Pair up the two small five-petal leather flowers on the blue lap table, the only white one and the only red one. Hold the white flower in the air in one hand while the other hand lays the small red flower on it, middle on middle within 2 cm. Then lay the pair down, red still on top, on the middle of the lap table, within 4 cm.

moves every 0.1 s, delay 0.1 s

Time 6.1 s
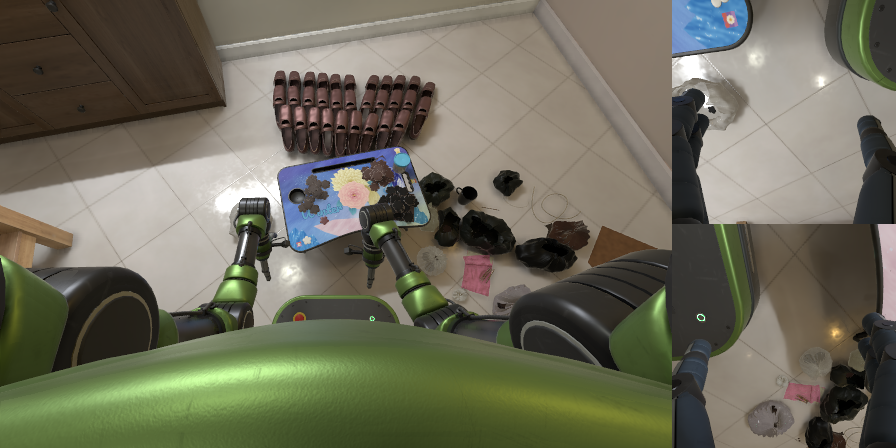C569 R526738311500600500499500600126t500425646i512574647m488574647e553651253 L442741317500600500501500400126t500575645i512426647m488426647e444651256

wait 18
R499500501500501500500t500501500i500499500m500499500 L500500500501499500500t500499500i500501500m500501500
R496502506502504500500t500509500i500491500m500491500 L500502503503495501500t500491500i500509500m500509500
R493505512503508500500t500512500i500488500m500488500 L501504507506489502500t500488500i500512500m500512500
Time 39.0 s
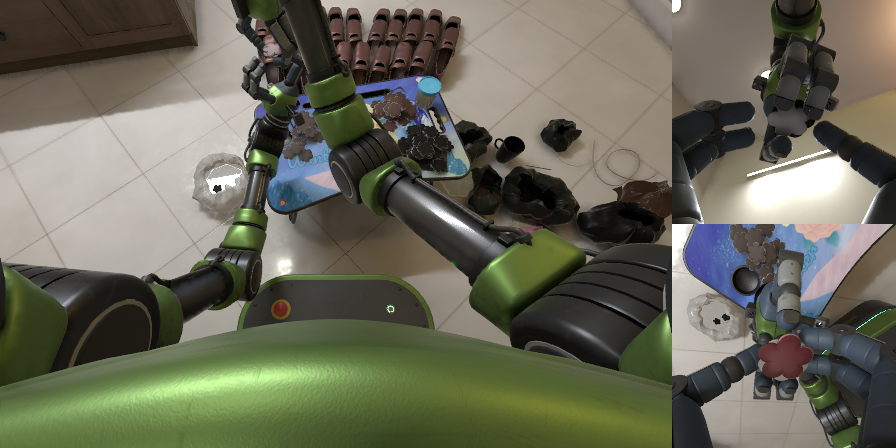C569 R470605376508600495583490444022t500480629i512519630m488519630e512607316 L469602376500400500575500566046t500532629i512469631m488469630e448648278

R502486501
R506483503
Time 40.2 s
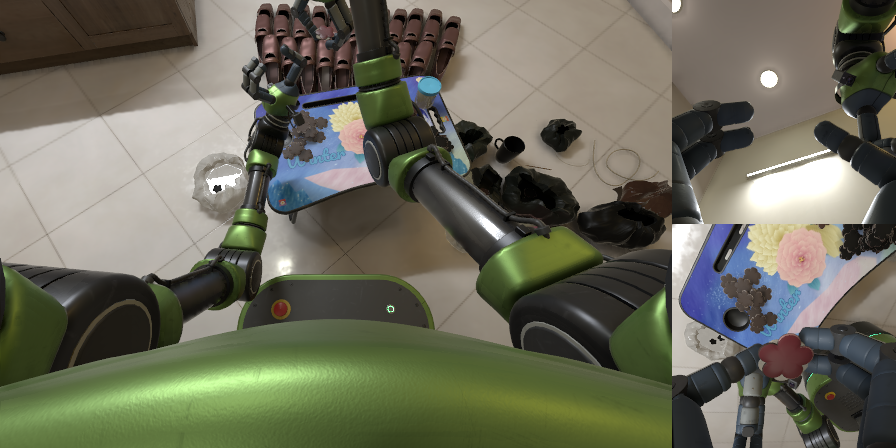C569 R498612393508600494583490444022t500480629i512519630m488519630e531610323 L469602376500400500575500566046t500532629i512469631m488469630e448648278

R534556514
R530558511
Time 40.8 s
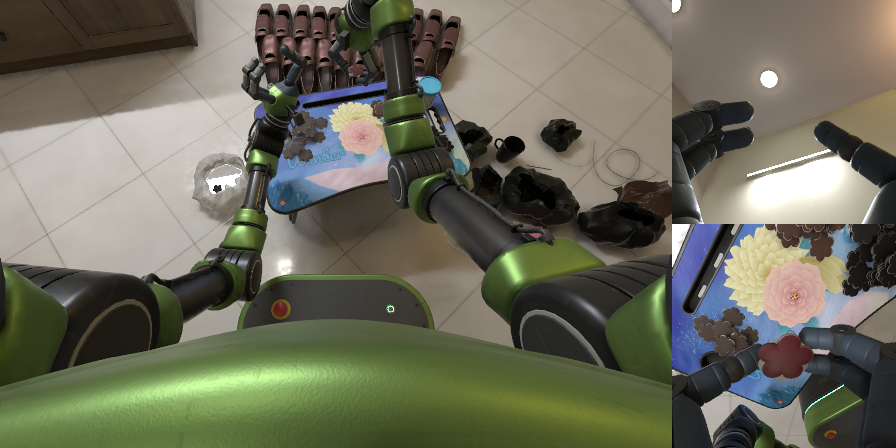C569 R513643399508600494582490444022t500480629i512519630m488519630e541623315 L469602376500400500575500566046t500532629i512469631m488469630e447648278

R510564495
R507561493
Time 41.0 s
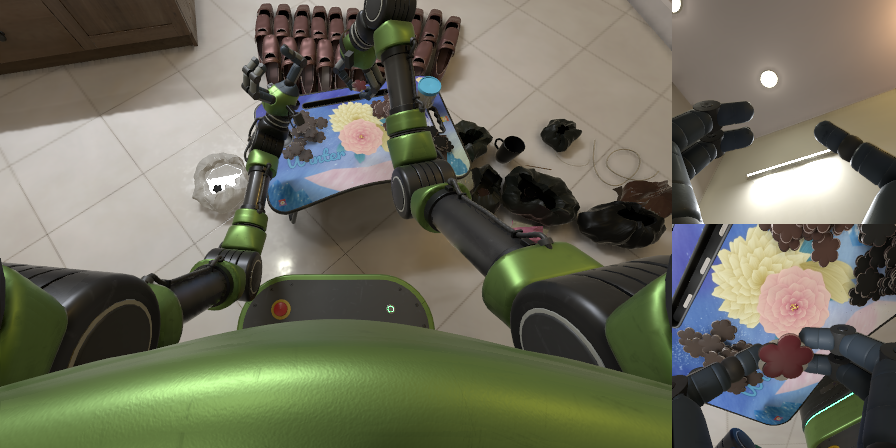C569 R516655398508600494583490444022t500480629i512519630m488519630e542627311 L469602376500400500575500566046t500532629i512469631m488469630e447648278

R505555492
R503548492
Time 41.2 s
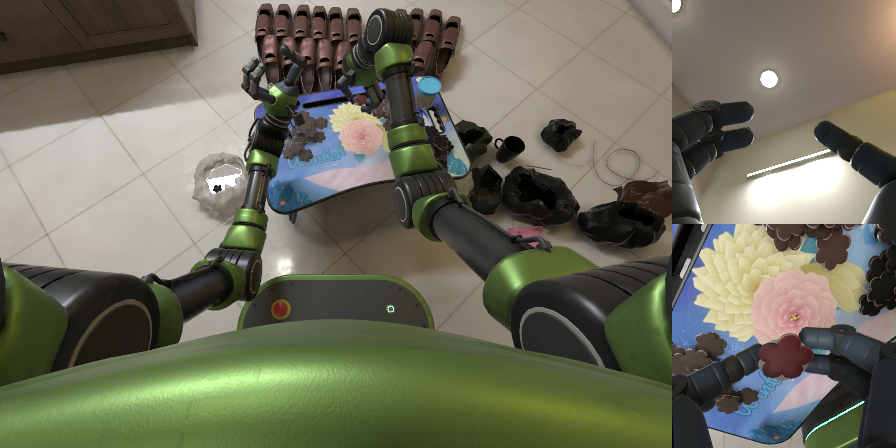C569 R517666397508600494582490444022t500480629i512519630m488519630e543631308 L469602376500400500575500566046t500532629i512469631m488469630e447648278

R501539492
R500531493
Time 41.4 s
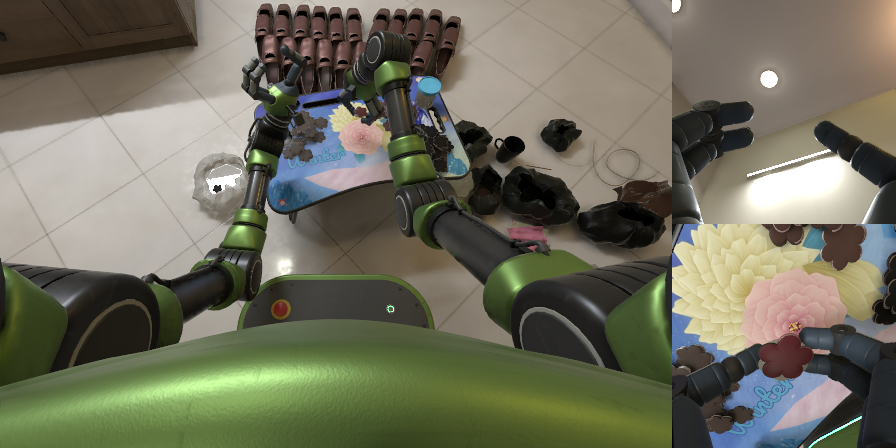C569 R517674396508600494582490444022t500480629i512519630m488519630e544633305 L469602376500400500575500566046t500532629i512469631m488469630e447648278

R500523495501500501500
R500517497503500504500
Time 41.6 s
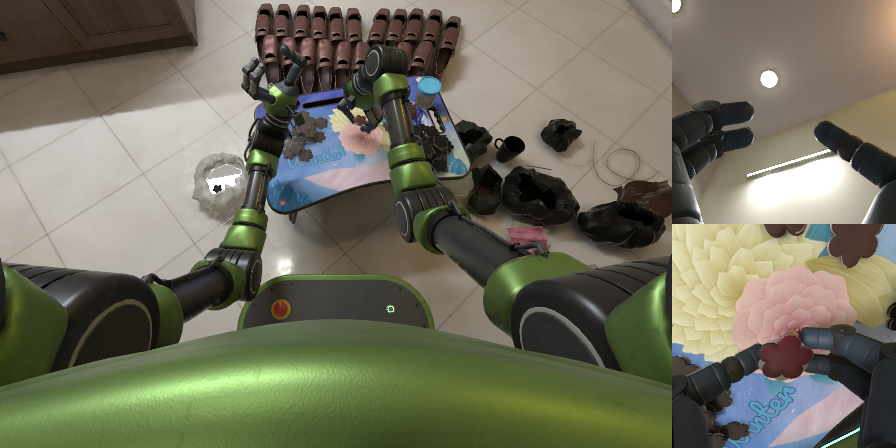C569 R517680395508600494583490444022t500480629i512519630m488519630e544634304 L469602376500400500575500566046t500532629i512469631m488469630e447648278

R501512498504500505500
R501509499504500505500
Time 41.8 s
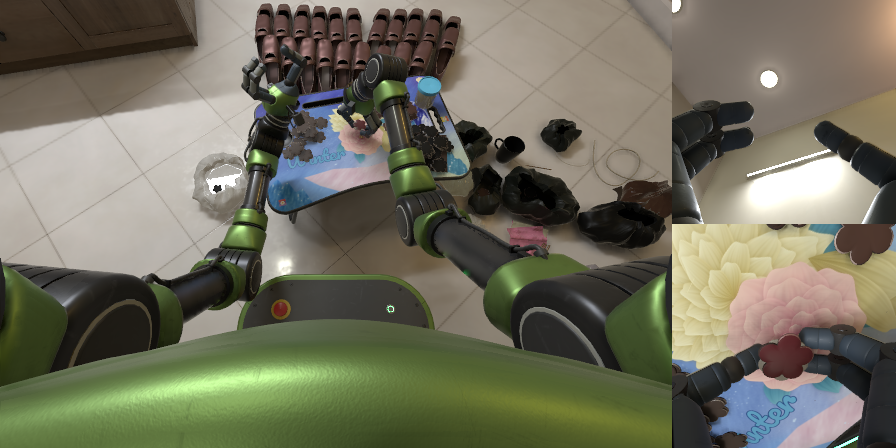C569 R517683394506600496583493444022t500480629i512519630m488519630e545636302 L469602376500400500575500566046t500532629i512469631m488469630e448648278

R501506499503500504500
R500505500502500503500
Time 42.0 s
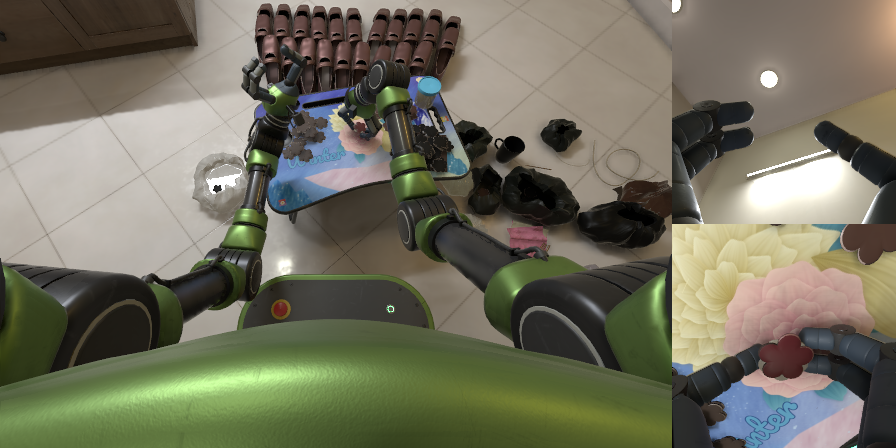C569 R517684394503600498583497444022t500480629i512519630m488519630e546637301 L469602376500400500575500566046t500532629i512469631m488469630e447648278

R500503500502500502500
hold
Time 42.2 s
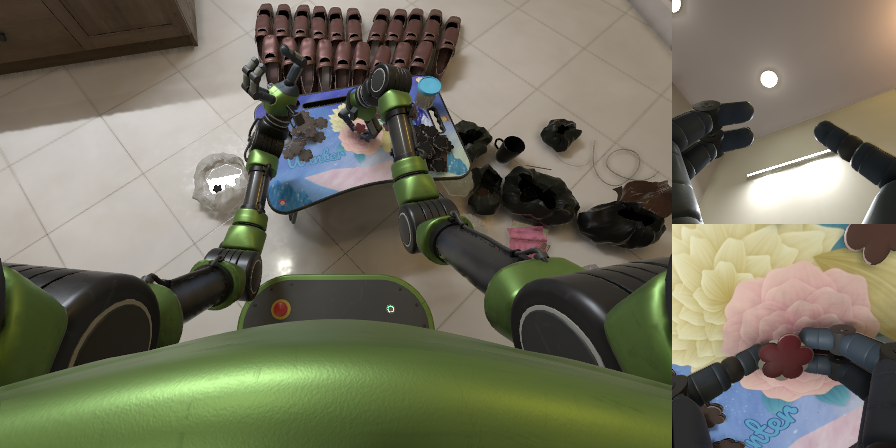C569 R517685394501600499583499444022t500480629i512519630m488519630e546637300 L469602376500400500575500566046t500532629i512469631m488469630e447648278

hold
hold
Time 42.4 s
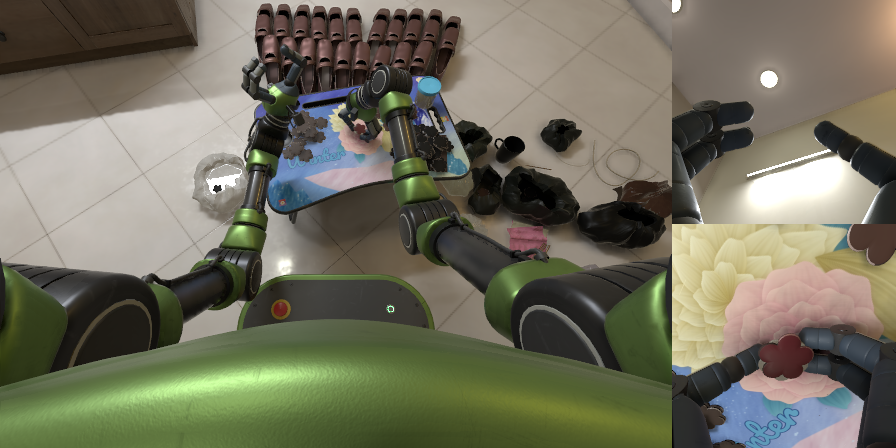C569 R517685395500600500583500444022t500480629i512519630m488519630e546637300 L469602376500400500575500566046t500532629i512469631m488469630e447648278

Rt500492500i500506500m500507500
R500499499t500491500
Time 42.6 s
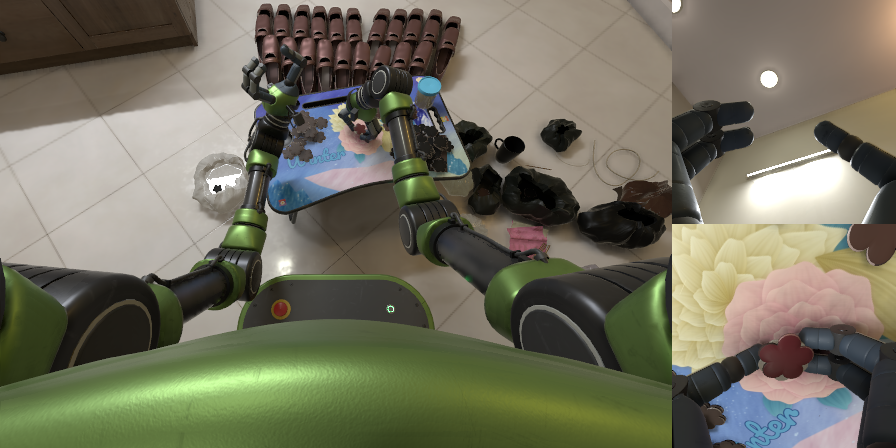C569 R517685395500600500583500444022t500480629i512520630m488519630e546637300 L469602376500400500575500566046t500532629i512469631m488469630e447648279

Rt500491500
Rt500494501m500502500
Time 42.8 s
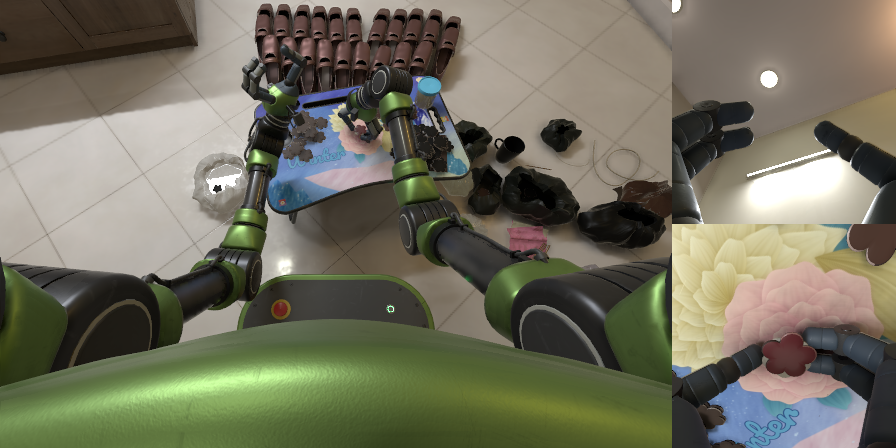C569 R517685394500600500583500444034t500473629i512524630m488524630e546637300 L469602376500400500575500566046t500532629i512469631m488469630e447648279

Rt500500501
Rt500502500
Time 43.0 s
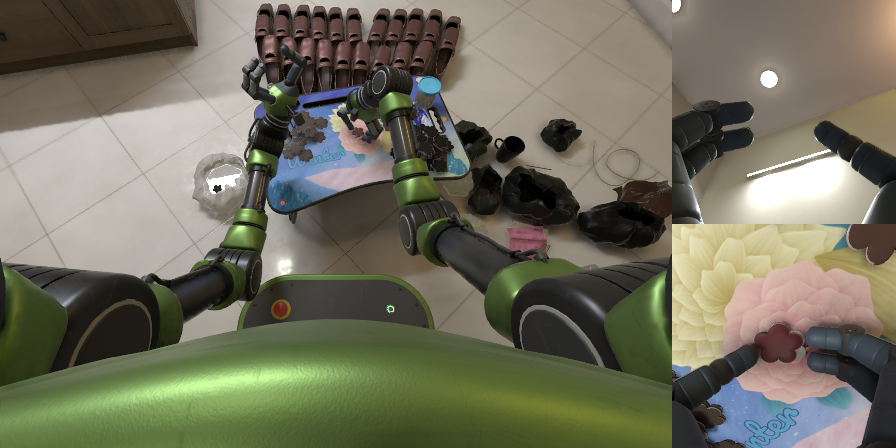C569 R517685394500600500583500444038t500470629i512525630m488526630e546637299 L469602376500400500575500566046t500532629i512469631m488469630e447648279

R501499499t500503500
Rt500503500
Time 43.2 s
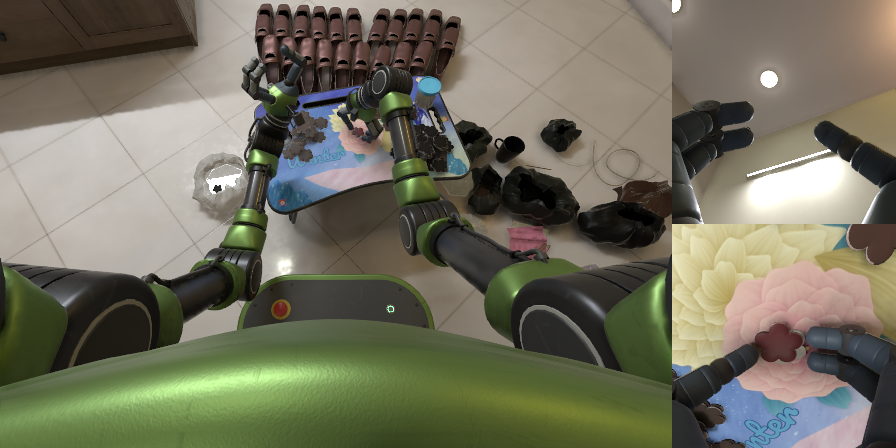C569 R517685394500600500583500444036t500472629i512525630m488526630e546637300 L469602376500400500575500566046t500532629i512469631m488469630e447648279

R503499498
R504499498t500501500
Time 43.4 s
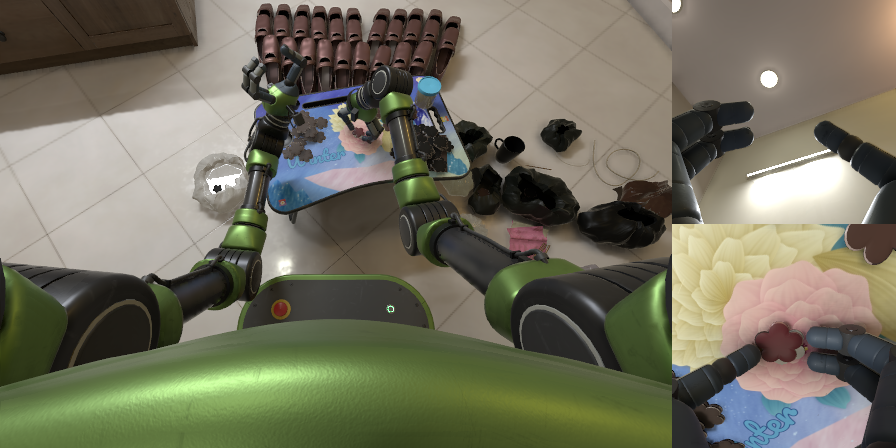C569 R518685394500600500583500444034t500474629i512525630m488526630e546638299 L469602376500400500575500566046t500532629i512469631m488469630e447648279

R505499497
R505499496t500499500
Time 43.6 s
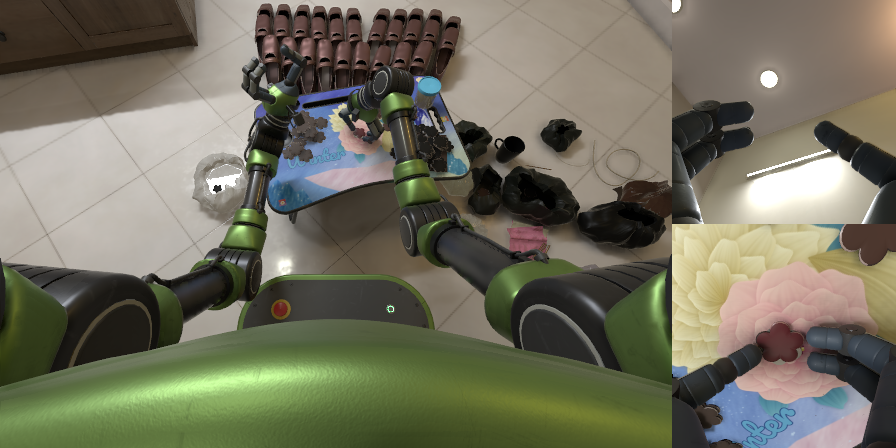C569 R518685394500600500583500444034t500474629i512525630m488526630e547638299 L469602376500400500575500566046t500532629i512469631m488469630e447648279

R505498496
R504496497
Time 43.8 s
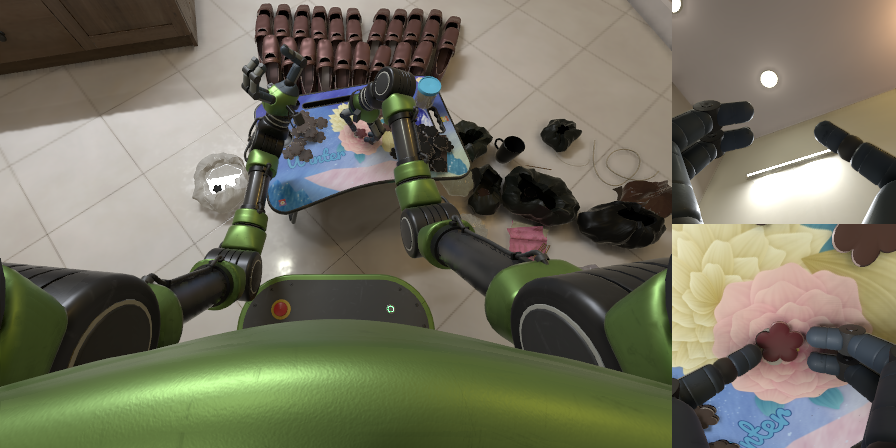C569 R519685393500600500583500444035t500473629i512525630m488526630e547638298 L469602376500400500575500566046t500532629i512469631m488469630e447648278

R503492498
R501486498
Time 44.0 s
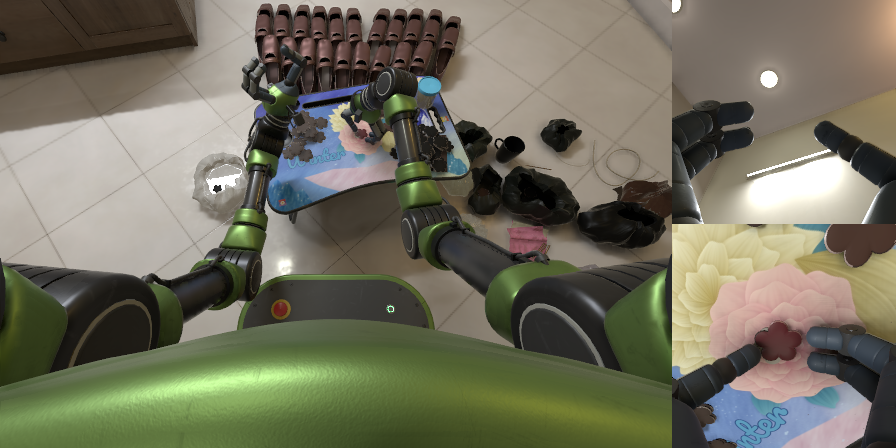C569 R520684393500600500583500444035t500473629i512525630m488526630e547639298 L469602376500400500575500566046t500532629i512469631m488469630e447648279

R502478497
R503469495
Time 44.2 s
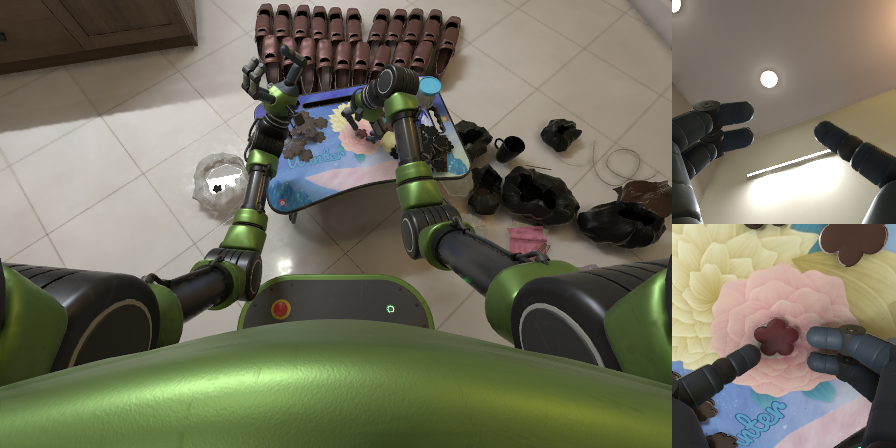C569 R520681392500600500583500444035t500473629i512525630m488526630e547639298 L469602376500400500575500566046t500532629i512469631m488469630e447648278

R506463491
R509460487
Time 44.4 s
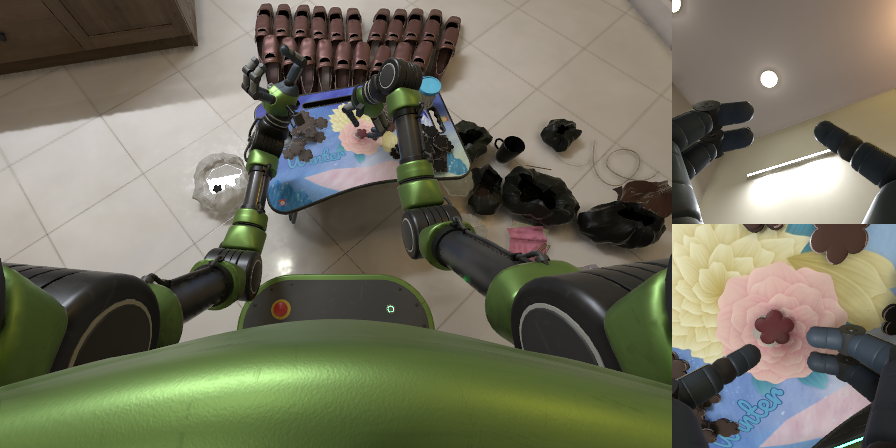C569 R521675391500600501583500444035t500473629i512525630m488526630e548639298 L469602376500400500575500566046t500532629i512469631m488469630e447648278

R511464484
R511470483
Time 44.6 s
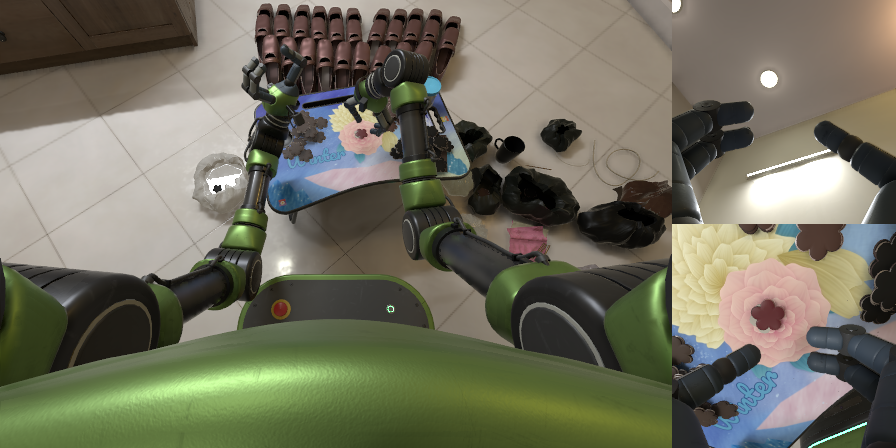C569 R523668388500600501583500444035t500473629i512525630m488526630e548639297 L469602376500400500575500566046t500532629i512469631m488469630e447648279

R509480486
R505489492
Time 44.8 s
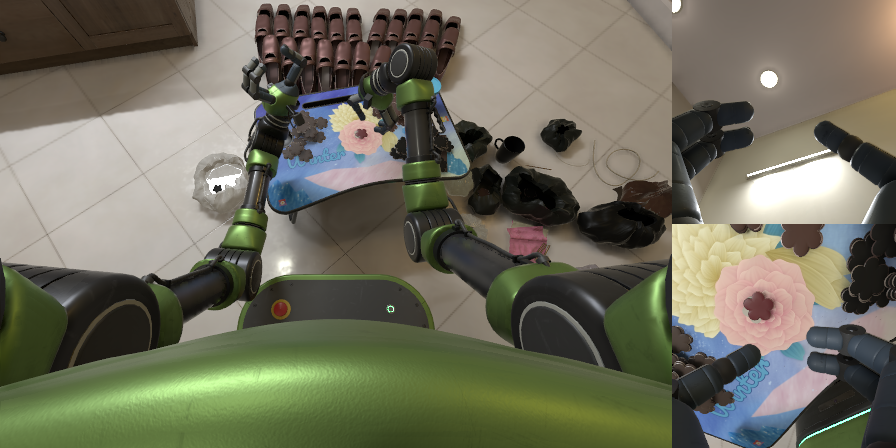C569 R525664386500600501583500444035t500473629i512525630m488526630e549640296 L469602376500400500575500566046t500532629i512469631m488469630e447648279

hold
hold
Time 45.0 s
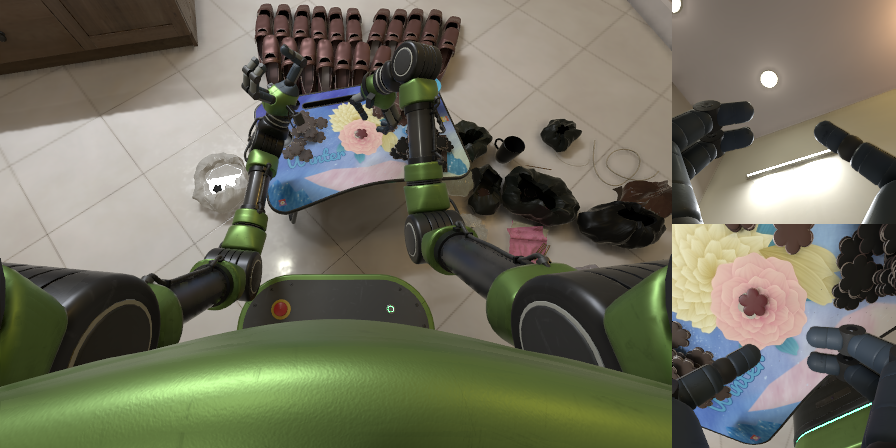C569 R525663385500600500583500444035t500473629i512525630m488526630e549640296 L469602376500400500575500566046t500532629i512469631m488469630e447648279

hold
hold
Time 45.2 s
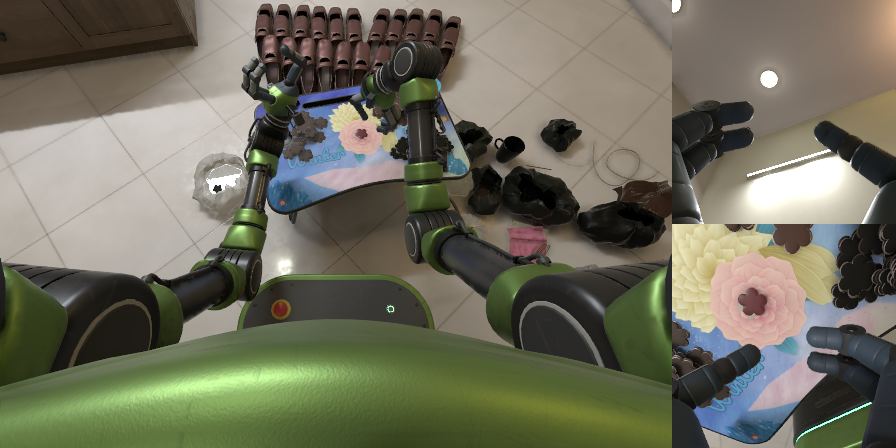C569 R525663385500600500583500444035t500473629i512525630m488526630e549640296 L469602376500400500575500566046t500532629i512469631m488469630e447648279

hold
hold
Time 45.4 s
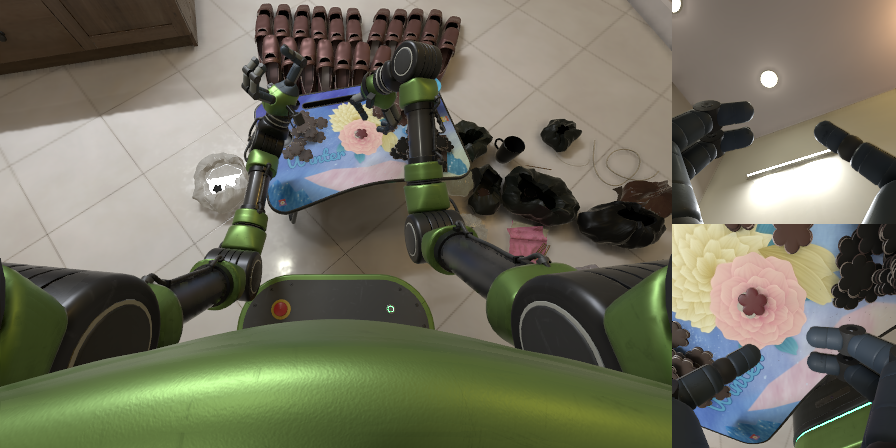C569 R525663385500600500583500444035t500473629i512525630m488526630e549640296 L469602376500400500575500566046t500532629i512469631m488469630e447648279

hold
hold
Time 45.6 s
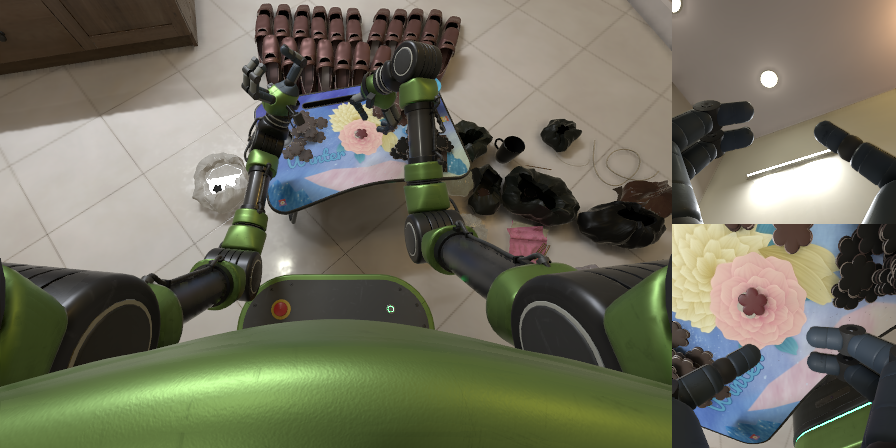C569 R525663385500600500583500444035t500473629i512525630m488526630e549640296 L469602376500400500575500566046t500532629i512469631m488469630e447648279

hold
hold
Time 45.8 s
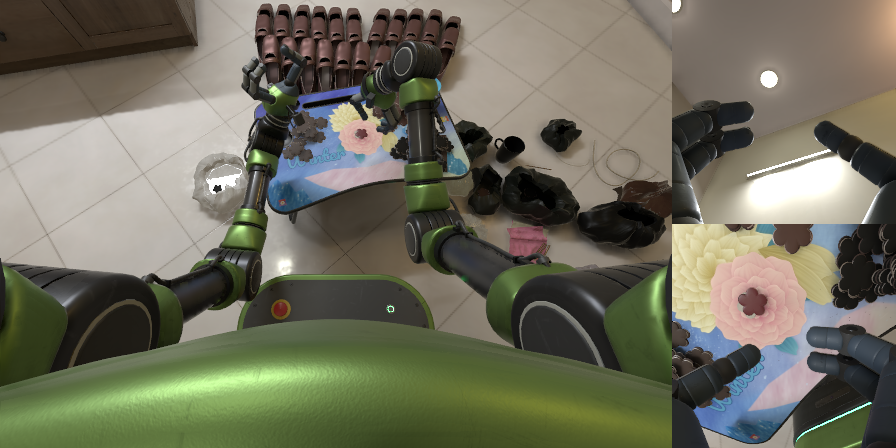C569 R525663385500600500583500444035t500473629i512525630m488526630e549640296 L469602376500400500575500566046t500532629i512469631m488469630e447648279

done
